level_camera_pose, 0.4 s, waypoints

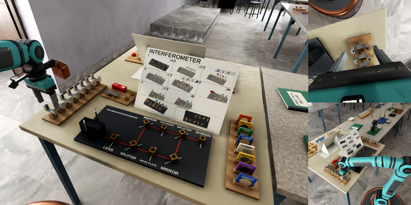R -433 480 609, 0 100 1, -92 0 40, 80. Base. Camera 580, 2 61 79, 100 -3 0
R392620402500600501408500540080 B500500500

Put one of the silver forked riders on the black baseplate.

R391630403500600501408500540080
